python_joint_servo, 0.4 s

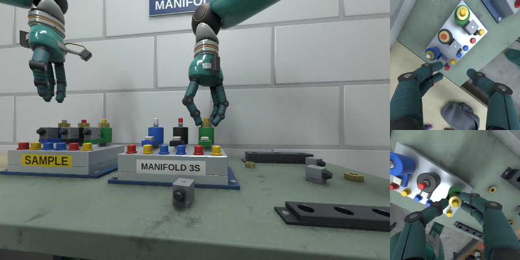R joints 150 40 -104 84 127 -80 122, 503 15 130, 1 0 -100, 55 -83 0, 21, tips 0 -21 145, 12 16 146, -12 19 147. L joints 128 98 -73 96 -70 109 -110, 463 397 194, 1 0 -100, -77 -63 -1, 45, tips 0 31 145, 12 -31 147, -12 -31 146. Torso joints 370. Base. Head 6 0. Camera 183 9 105, 99 10 0, 10 -99 0
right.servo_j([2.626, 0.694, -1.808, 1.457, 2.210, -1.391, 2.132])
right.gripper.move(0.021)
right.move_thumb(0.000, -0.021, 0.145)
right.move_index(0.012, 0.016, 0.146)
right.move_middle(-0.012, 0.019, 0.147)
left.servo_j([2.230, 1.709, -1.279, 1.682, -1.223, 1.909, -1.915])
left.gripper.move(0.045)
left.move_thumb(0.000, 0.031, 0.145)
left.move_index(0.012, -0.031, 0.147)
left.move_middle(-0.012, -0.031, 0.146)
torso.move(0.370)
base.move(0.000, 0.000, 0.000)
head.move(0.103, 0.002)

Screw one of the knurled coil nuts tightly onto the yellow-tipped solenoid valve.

right.servo_j([2.618, 0.697, -1.795, 1.459, 2.202, -1.396, 2.084])
right.gripper.move(0.000)
right.move_thumb(0.000, 0.007, 0.132)
right.move_index(0.012, -0.007, 0.136)
right.move_middle(-0.012, -0.003, 0.138)
left.move_thumb(0.000, 0.032, 0.145)
left.move_middle(-0.012, -0.030, 0.146)
head.move(0.103, 0.000)
